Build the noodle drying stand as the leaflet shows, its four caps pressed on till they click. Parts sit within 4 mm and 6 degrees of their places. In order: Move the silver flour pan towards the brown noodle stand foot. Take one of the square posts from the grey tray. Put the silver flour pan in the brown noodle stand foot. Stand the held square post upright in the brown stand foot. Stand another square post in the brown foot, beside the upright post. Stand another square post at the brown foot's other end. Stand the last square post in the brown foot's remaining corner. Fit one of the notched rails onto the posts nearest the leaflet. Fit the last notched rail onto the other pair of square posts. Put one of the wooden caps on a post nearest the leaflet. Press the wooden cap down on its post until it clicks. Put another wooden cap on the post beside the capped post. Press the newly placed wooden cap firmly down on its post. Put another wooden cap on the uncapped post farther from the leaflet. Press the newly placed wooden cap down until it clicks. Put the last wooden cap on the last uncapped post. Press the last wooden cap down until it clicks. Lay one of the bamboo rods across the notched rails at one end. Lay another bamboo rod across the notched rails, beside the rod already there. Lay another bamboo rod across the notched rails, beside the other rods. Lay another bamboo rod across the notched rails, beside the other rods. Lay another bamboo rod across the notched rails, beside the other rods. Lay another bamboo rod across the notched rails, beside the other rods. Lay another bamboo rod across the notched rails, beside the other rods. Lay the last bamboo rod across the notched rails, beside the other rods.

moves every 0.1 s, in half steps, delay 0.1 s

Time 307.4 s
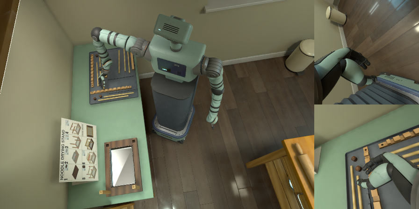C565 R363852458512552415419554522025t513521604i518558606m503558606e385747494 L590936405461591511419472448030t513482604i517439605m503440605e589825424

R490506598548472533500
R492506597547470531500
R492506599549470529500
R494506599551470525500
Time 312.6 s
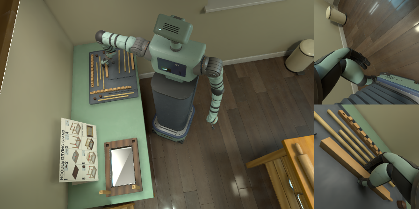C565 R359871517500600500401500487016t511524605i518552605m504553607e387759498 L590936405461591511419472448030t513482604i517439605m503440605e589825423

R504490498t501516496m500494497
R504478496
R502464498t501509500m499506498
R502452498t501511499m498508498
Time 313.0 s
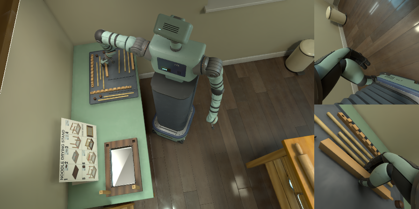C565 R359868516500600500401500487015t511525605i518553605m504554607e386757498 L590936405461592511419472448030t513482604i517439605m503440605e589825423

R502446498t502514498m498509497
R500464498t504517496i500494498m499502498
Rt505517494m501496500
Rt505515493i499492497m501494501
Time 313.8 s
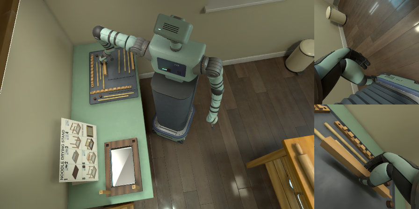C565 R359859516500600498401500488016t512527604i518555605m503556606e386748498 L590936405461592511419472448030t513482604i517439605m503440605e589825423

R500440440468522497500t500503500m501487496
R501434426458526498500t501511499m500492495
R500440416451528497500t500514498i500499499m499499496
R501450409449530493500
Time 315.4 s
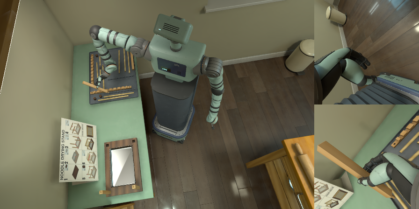C565 R360830438469511406431566530017t512525606i518553604m503556606e385741492 L590936405461591511419472448030t513482604i517439605m503440605e589825423

R511486410447522475500
R513486412447520473500e489552475
R516488414447518471500
R516488414447516471500
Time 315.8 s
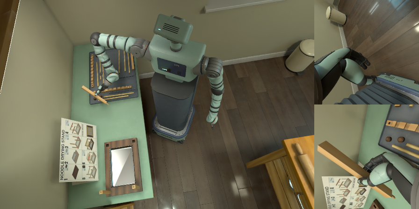C565 R362826418453481414451587508017t512525606i518553604m503556606e382752488 L590936405461591511419472448030t513482604i517439605m503440605e589825423

R516488414447516471500
R516488416449516469500
R518488416449514469500
R520488416446512467500
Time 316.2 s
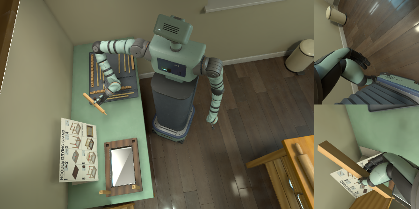C565 R364824400436462433471593476017t512525606i518553604m503556606e382765481 L590936405461591511419472448030t513482604i517439605m503440605e589825424

R520490418448510467500
R522490417448508467500e514558454
R522490417448508467500
R522490419448506465500
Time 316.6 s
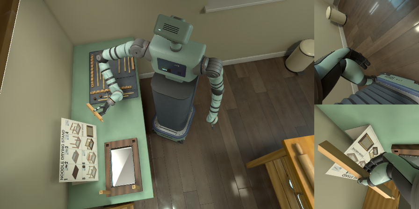C565 R368822382421458456490580441017t512525606i518553604m503556606e384780472 L590936405461591511419472448030t513482604i517439605m503440605e589825424

R524490419450504465500
R526490419450504465500
R526492421450502463500
R526496423450502463500e536540440
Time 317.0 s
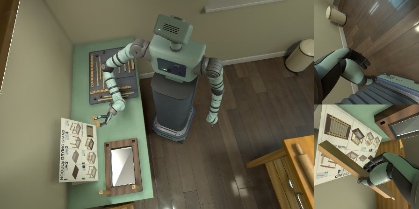C565 R372821364409468475505551414017t512525606i518553604m503556606e391793460 L590936405461591511419472448030t513482604i517439605m503440605e589825423

R528502423448500463500
R528510423450500463500
R529522427452498465500
R529532431454498466500
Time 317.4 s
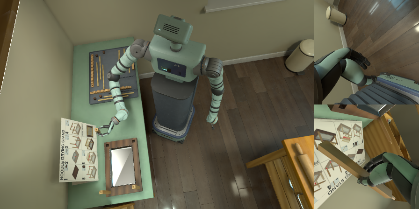C565 R378823347402488486513511401017t512525606i518553604m503556606e401802446 L590937404461591511419472448030t513482604i517439605m503440605e589825423

R524536443461498472500
R520536456470496477500
R512534477485496487500
R504532496496498496500
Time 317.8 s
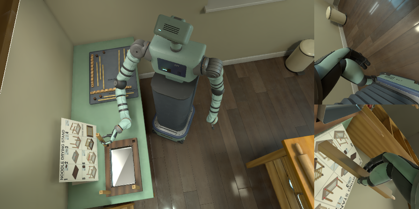C565 R383832335401504486513481403017t512525606i518553604m503556606e413808434 L590937404461591511419472448030t513482604i517439605m503440605e589825423

R500518502
hold
hold
hold
hold
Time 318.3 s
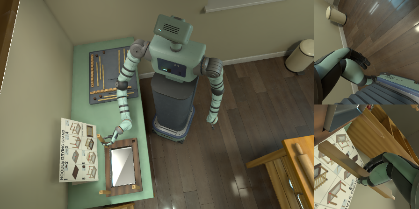C565 R383836335401504485513481403017t512525606i518553604m503556606e415808432 L590937404461591511419472448030t513482604i517439605m503440605e589825423

hold
R499498506
hold
R498496504
hold
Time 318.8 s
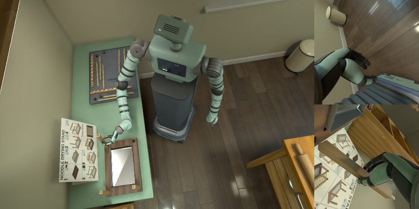C565 R382836335401504485514481403017t512525606i518553604m503556606e415809432 L590937404461591511419472448030t513482604i517439605m503440605e589825423

hold
R500496500506504499500
R502496498514508499500
R502494496516508498500
R500494496514508499500
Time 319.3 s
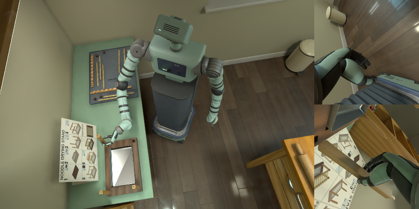C565 R382836335401505489511486402017t512525606i518553604m503556606e415808431 L590937404461591511419472448030t513482604i517439605m503440605e589825423

hold
R502496502502502498500
hold
R500496502500500500500
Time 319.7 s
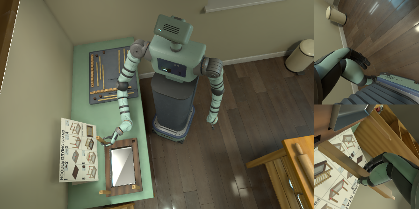C565 R382836334401507493507492401017t512525606i518553604m503556606e416808430 L590937404461591511419472448030t513482604i517439605m503440605e589825423

hold
R500500502
R500506502
R500508502
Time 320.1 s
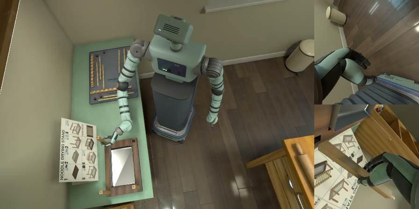C565 R382836334401507493507492401017t512525606i518553604m503556606e416808430 L590937404461591511419472448030t513482604i517439605m503440605e589825423

R500508502
R500510502e499496494
R500512502
R500514502
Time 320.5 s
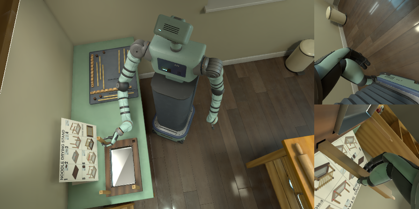C565 R382839334401507493507492401017t512525606i518553604m503556606e417808429 L590937404461591511419472448030t513482604i517439605m503440605e589825423

R500518502
R500518502
R500518502
R500512502
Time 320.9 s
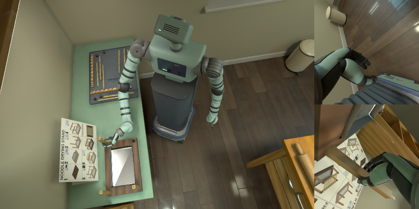C565 R382843335401507493507492401017t512525606i518553604m503556606e419808427 L590937404461591511419472448030t513482604i517439605m503440605e589825423

R502506502
hold
hold
hold
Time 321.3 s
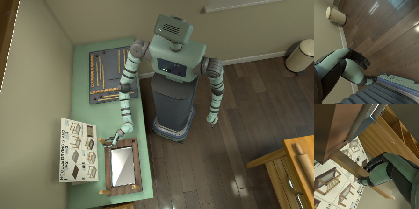C565 R382846334401507493507492401017t512525606i518553604m503556606e420808426 L590937404461591511419472448030t513482604i517439605m503440605e589825423

Rt501504499i500497499
R502498502t499500500i500499500
Rt500499500i500501500m500501500
Rt500498500i500502500m500502500
Rt501498500i500502500m500503500
R502496504t501497500i500503500m500504500
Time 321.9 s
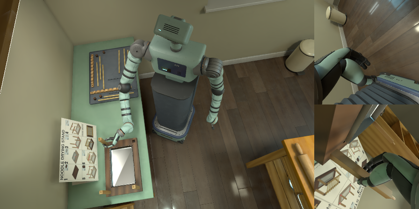C565 R383846334401507493507492401020t511523606i518554604m503557606e420808426 L590937404461591511419472448030t513482604i517439605m503440605e589825423

R517494504t501492499i500507501m500505500
R533494509502500498500t501495499m500502500
R543494524504496498500i500504501
R545496544506492495500t500500499i500500501m500499499
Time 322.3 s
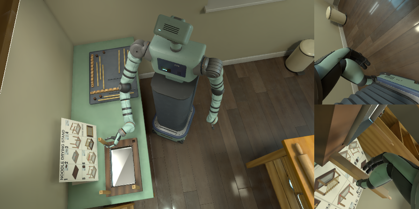C565 R387846335401508493507493400031t512518605i518560605m503562606e421810428 L590937404461591511419472448030t513482604i517439605m503440605e589825423

R537498571511488493500i500498500
R528500596517482490500e448508606
R519502613519478486500t500501500i500499500e436490619
R512502623520478484500e436474625
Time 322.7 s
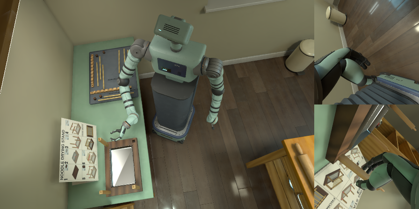C565 R395846349402515484516501401030t513518604i518560605m503560605e414814446 L590937404461591511419472448030t513482604i517439605m503440605e589825423

R511504626523478486500e440458621
R513504625524476483500e443442612
R513504625524476483500e446428604
R511504626524478483500e449414594
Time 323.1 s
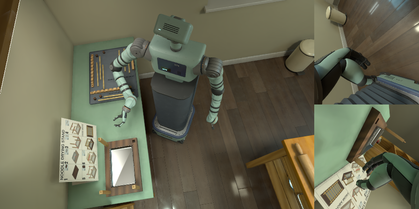C565 R399848376410532471535514407029t513519605i518560606m503560605e400805472 L590936405461591511419472448030t513482604i517439605m503440605e589825423

R510504624524478483500e456402583
R510504624524476483500e463392570
R510506624524476483500e470386559
R510506624524478481500e481388546
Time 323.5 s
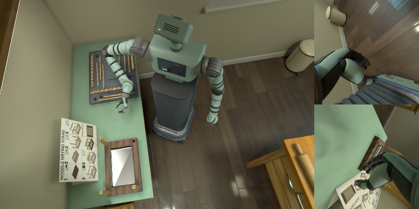C565 R402849404421549462554524419029t513519605i518560606m503561605e390783491 L590936405461591511419472448030t513482604i517439605m503440605e589825423

R510504622524478481500e487388535
R512504621524476483500e492394521
R510506622524476483500
R510506624524476481500
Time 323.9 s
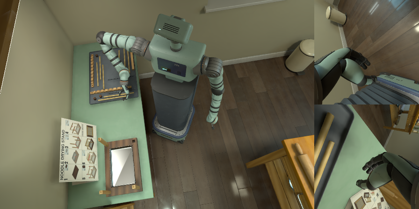C565 R405851431436565460570529435029t513519605i518560606m503561605e387759500 L590936405461591511419472448030t513482604i517439605m503440605e589825423

R510506624526476481500
R510506622526476483500
R508506622526476483500
R508506622526476481500
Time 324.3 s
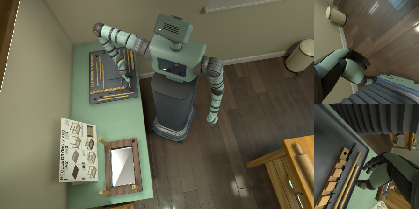C565 R409853458453580462585529455029t513519605i518560606m503561605e388743500 L590936405461591511419472448030t513482604i517439605m503440605e589825423

R510506622526476483500
R510506624526476483500
R510506624526476481500
R510506622526476481500
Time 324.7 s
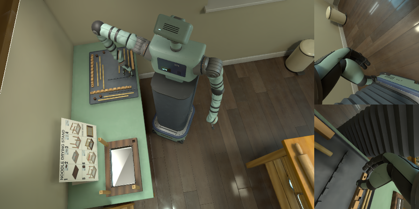C565 R412855485470591471594523476029t513519605i518560606m503561605e388738499 L590936405461591511419472448030t513482604i517439605m503440605e589825423

R510506620526476483500
R510506618526476483500
R510506603525480485500
R509504588521482488500
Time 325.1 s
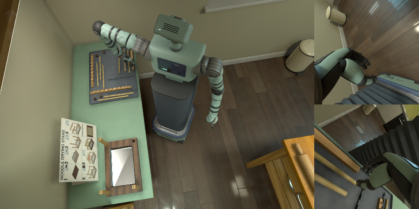C565 R415858512488598484599512497029t513519605i518560606m503561605e389741501 L590936405461591511419472448030t513482604i517439605m503440605e589825423

R506502578519484488500
R503500572517484490500
R504504562515486492500
R503516534e491540489
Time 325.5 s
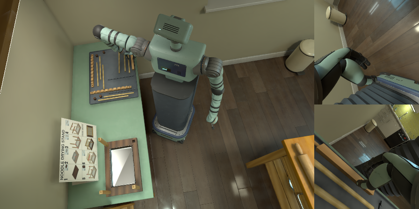C565 R417859530498600496599503511029t513519605i518560606m503561605e387748498 L590936405461591511419472448030t513482604i517439605m503440605e589825423

R501522510e495536486
R500512500
hold
R500498498502498500500
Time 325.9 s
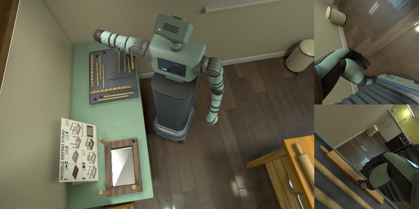C565 R418863535500600499599500514029t513519605i518560606m503561605e385755496 L590936405461591511419472448030t513482604i517439605m503440605e589825424

hold
hold
hold
hold
R502496496
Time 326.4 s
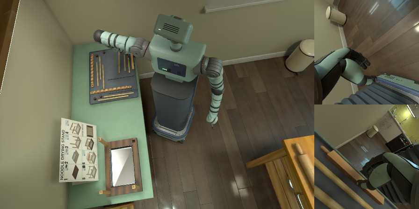C565 R418863535500600500599500514029t513519605i518560606m503561605e385755496 L590936405461591511419472448030t513482604i517439605m503440605e589825423

hold
hold
R500490500t500501500i500498500m500499500
R500482504m501500500
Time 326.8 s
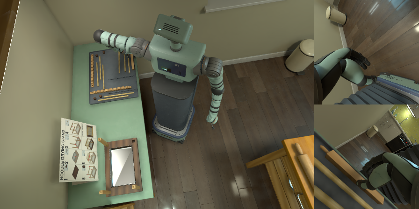C565 R418863535500600500599500514029t513519605i518560606m503561605e385755496 L590936405461591511419472448030t513482604i517439605m503440605e589825423

R501480506t501510498i500493499m501497500
R501484506500502500500t500502500i500498500m500498500
R500502502t500505499i500496499
R502518498t501513496i499491497m500495498
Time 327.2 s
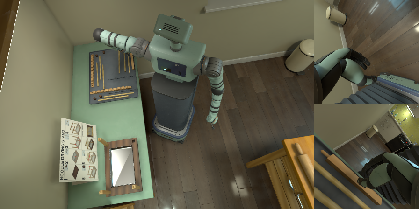C565 R418860536500600500599500514021t513524604i518555605m504558605e385752496 L590936405461591511419472448030t513482604i517439605m503440605e589825423

R502514498t499500500i500499500m500499500
Rt499496501i500504501m500499501
hold
hold
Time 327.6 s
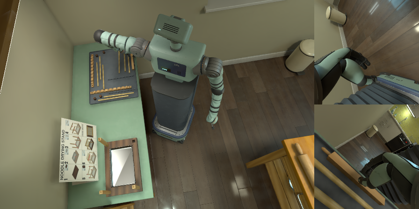C565 R418863536500600500599500514018t513525604i518554605m503557605e386755496 L590936405461591511419472448030t513482604i517439605m503440605e589825424

R509492487486492499500t500496500i500503500m500502500
R518488476472486499500t500497500
R523486468460480500500
R524486459452476501500
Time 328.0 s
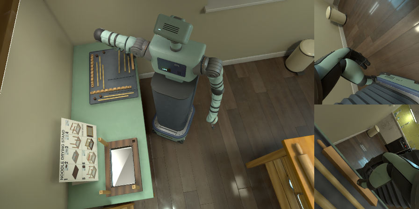C565 R420862532501599485598502521025t512521604i518558605m503558605e386754498 L590936405461591511419472448030t513482604i517439605m503440605e589825423

R524486455448474505500
R520488456447472509500
R516490454447472515500
R512490457448472519500
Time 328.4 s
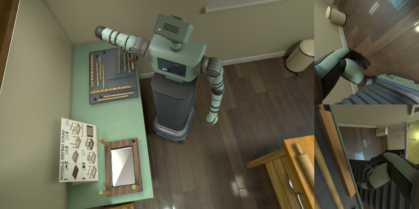C565 R425859522503586449591519537025t512520604i518558605m503559605e388752501 L590936405461591511419472448030t513482604i517439605m503440605e589825424

R506488459450472525500
R502488464455472531500
R501488468457470534500
R499488470460470538500
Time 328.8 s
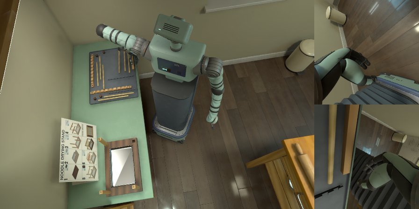C565 R426857512503562422575551543025t512520604i518558605m503559605e390752505 L590936405461591511419472448030t513482604i517439605m503440605e589825424

R495488474466470542500
R494488479470470545500
R492490483473470547500
R491490487479470548500
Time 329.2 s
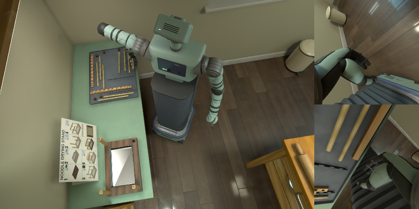C565 R424854507506542409542581540025t512520604i518558605m503559605e392752508 L590936405461591511419472448030t513482604i517439605m503440605e589825424

R491490493485468550500
R491492495487468552500
R492494499493468553500
R490496503499466552500
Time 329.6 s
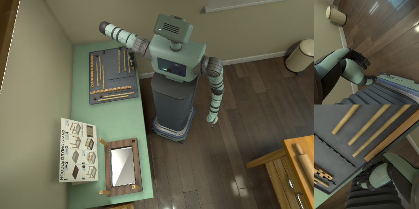C565 R422853506514535407498594535025t512520604i518558605m503559605e394752512 L590936405461591511419472448030t513482604i517439605m503440605e589825424

R491498507503466552500
R493500511507466552500
R493500515511466551500
R494500517515466549500
